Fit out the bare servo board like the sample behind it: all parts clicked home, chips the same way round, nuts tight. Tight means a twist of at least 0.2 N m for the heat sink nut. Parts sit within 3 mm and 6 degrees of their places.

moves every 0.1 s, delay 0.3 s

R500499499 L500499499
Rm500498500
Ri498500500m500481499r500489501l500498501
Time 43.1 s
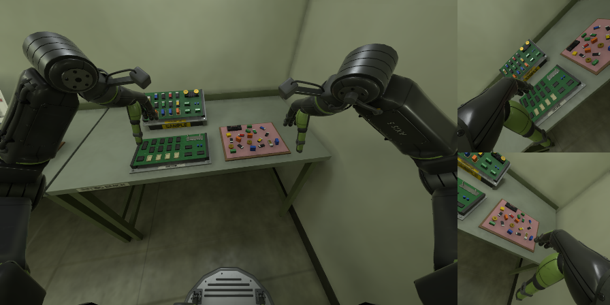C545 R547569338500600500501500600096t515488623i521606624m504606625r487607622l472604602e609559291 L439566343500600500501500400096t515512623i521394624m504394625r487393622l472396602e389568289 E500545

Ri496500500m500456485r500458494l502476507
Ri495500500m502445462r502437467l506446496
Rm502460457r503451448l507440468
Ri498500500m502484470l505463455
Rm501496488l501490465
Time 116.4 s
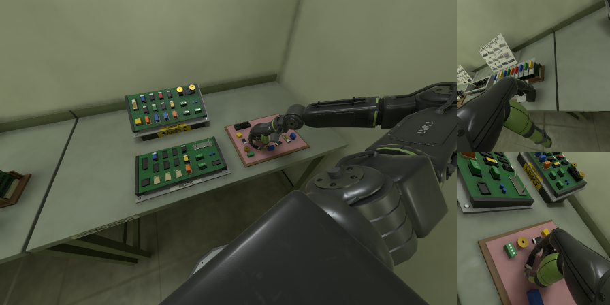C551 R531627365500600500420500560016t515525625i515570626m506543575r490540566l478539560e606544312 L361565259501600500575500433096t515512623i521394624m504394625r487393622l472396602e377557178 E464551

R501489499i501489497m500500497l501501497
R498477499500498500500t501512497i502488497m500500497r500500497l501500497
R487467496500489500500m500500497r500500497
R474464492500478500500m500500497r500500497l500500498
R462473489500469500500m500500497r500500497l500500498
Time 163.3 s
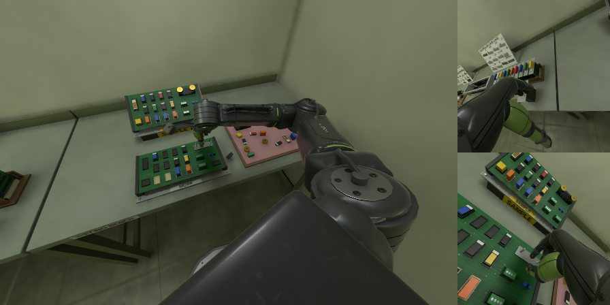C551 R468611354500600500463500593002t515535625i515561626m507543573r490540565l479539559e554572343 L361565259501600500575500433096t515512623i521394624m504394625r487393622l472396602e378557178 E464551

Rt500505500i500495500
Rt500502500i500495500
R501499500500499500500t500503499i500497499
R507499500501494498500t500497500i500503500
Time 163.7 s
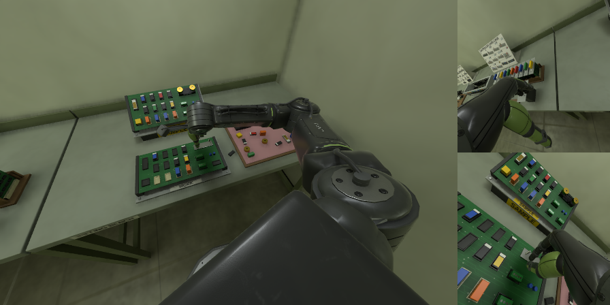C551 R468611354499600500463500593000t515542625i516555626m507543574r490540566l479539559e553571343 L361565259501600500575500433096t515512623i521394624m504394625r487393622l472396602e377557178 E464551

R514499500502486497500t500486500i499515501
R520499501504477495500t500479500i499520500
R523499501505470493500
R523499501506467493500
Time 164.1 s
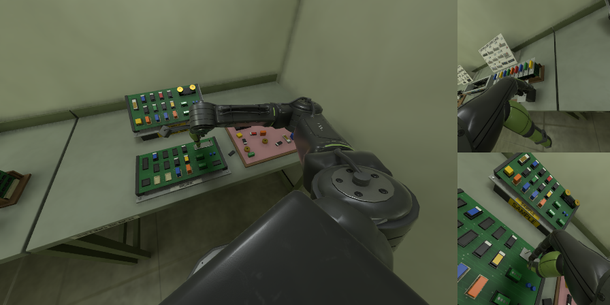C551 R471611354502600502454499589000t515537625i516559626m507543574r490540566l479539559e558570343 L361565259501600500575500433096t515512623i521394624m504394625r487393622l472396602e378557178 E464551

R523500501507466495500
R522500500508465496500t500498500
R522500500509465496500
R522500500510465497500
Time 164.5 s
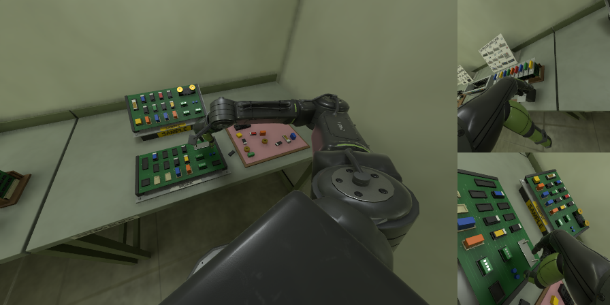C551 R480611355509599514418499557023t515521625i515574626m507543574r490540566l479539559e573565339 L361565259501600500575500433096t515512623i521394624m504394625r487393622l472396602e377557178 E464551

R522500501510465499500
R521501501509466500500
R520502501509468501500
R520503501508470502500
